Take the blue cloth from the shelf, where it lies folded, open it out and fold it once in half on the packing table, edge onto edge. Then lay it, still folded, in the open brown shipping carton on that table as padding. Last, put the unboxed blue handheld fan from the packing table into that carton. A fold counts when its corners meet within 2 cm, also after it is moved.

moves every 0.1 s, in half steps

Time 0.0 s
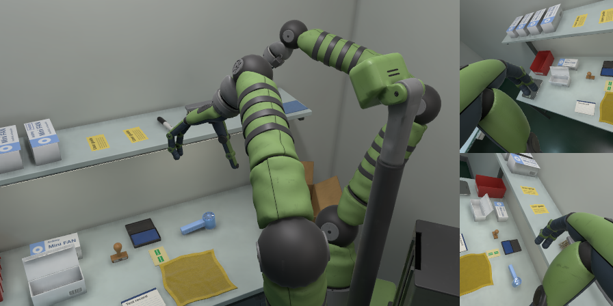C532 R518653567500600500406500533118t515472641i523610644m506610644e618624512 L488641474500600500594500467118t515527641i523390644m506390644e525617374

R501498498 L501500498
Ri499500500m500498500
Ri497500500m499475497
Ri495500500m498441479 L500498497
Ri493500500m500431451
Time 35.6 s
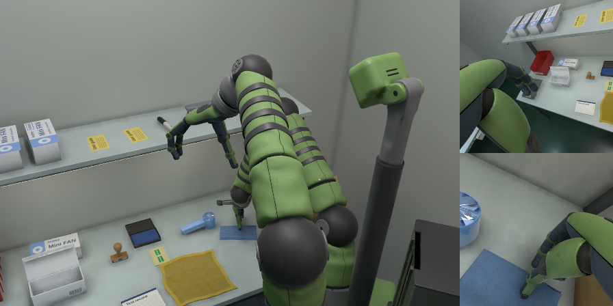C532 R513813618509600497499503600014t517520647i515565644m505534582e544668583 L488641474500600500594500467118t515527641i523390644m506390644e525617374

R502508497
R501508496
R500508497
R501498498t498497499
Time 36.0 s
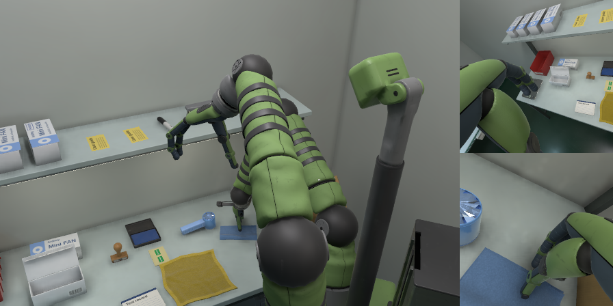C532 R513814618508600497499503600014t516520647i515565644m505534582e543669583 L488641474500600500594500467118t515527641i523390644m506390644e525617374

hold
Rm501500500
Rt498496499i500499499
Rt498497500m501500499
Rt498496500
Rt498499500
Rt499505500i500496500
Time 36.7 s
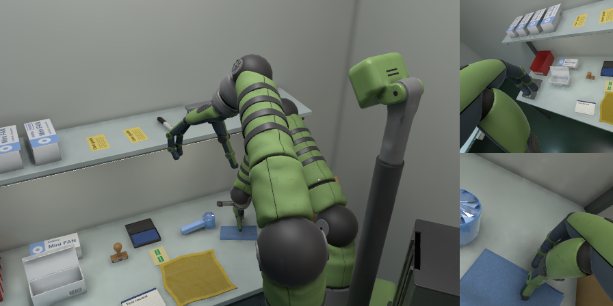C532 R513814618508600497499503600015t516518647i515564643m506533581e544669583 L488641474500600500594500467118t515527641i523390644m506390644e525617374

Rt499505500
R500498497t499505500i500496500
Rt499505500i500496500
Rt499501500i500499500
Rt499505500i500496499m500500499
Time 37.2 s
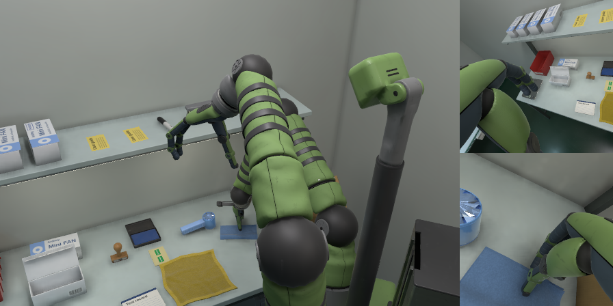C532 R513814617509600497499503600006t516524647i515558643m506534580e543669583 L488641474500600500594500467118t515527641i523390644m506390644e525617374

R501498498t499502500i500498500m501500500
Ri500498499
Rt500506500i501495498m500500498
Rt499501500i500499500m500500501
Rt499504500i500497500m500500499
Rt499507500i500495499m500500496
Rt499510500i500492498
Rt499508500m500500496
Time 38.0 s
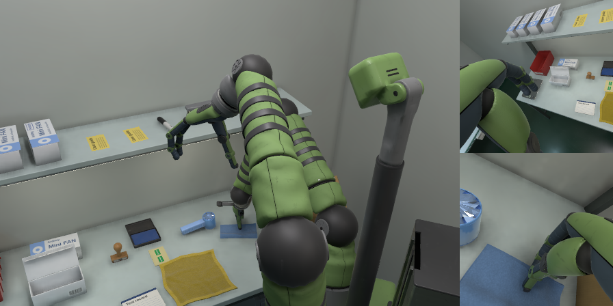C532 R513814617508600497499503600000t516530647i516551642m506534578e543669583 L488641474500600500594500467118t515527641i523390644m506390644e525617374

Rt499504500i500498500m500500496
Ri500501501
Rt499500499i500502501m500500496
Rt499499499
Rm501499497
Ri500501501m501498499
Rm500498500
Rm500499501
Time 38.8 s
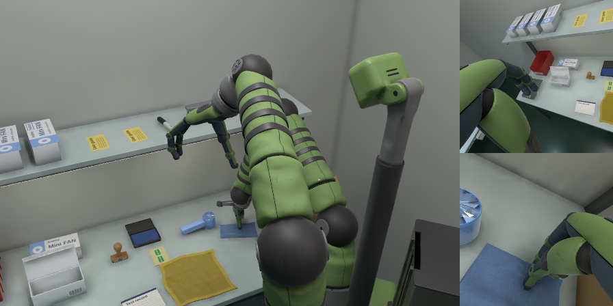C532 R513814618509600497499503600000t516531646i516551643m506535577e543669583 L488641474500600500594500467118t515527641i523390644m506390644e525617374

Rm500499501
Rm500499501
Rt499502500i500498500m500499501
Rt499506500i500495498m500499499
Rt499510500i500491497m500500496
hold
Rt499508499m501500496
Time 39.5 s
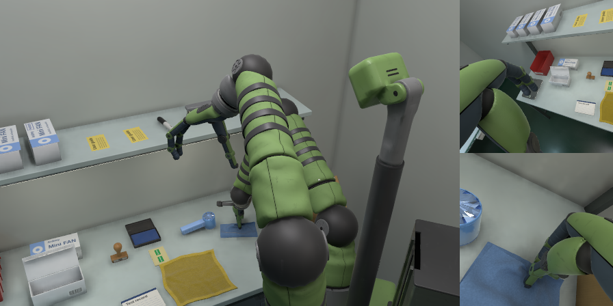C532 R513814617508600497499503600000t516535646i515547642m507535575e543669583 L488641474500600500594500467118t515527641i523390644m506390644e525617374

Rt499508499i501494498m501500496
hold
Rt499508499i501493497m500500496
hold
Rt499509499m500500496
Rm500500496
hold
Rm500500496
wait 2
R501490496m501500496
R502478491
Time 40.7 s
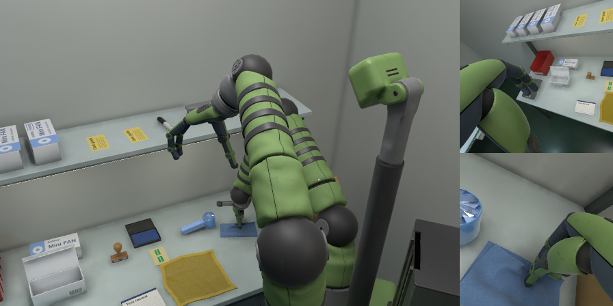C532 R513814617509600497499503600000t516536646i515547642m507536572e543669583 L488641474500600500594500467118t515527641i523390644m506390644e525617374

R501466486
R501460478
R502462474i501492497
R502472477
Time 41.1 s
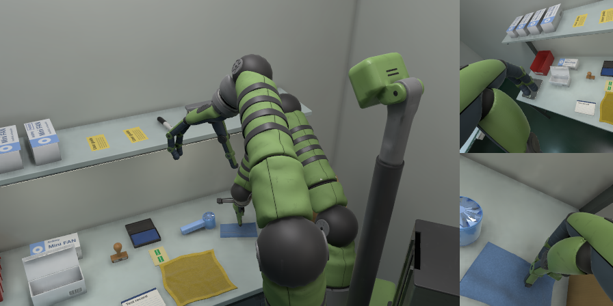C532 R513808614508600497499503600000t516536646i515547643m507535572e545663581 L488641474500600500594500467118t515527641i523390644m506390644e525617374

R501484486
hold
Rm500500496
R501498498t499506499i501495498m500500497
R500500507500498500500t499501500i500499499m500500499
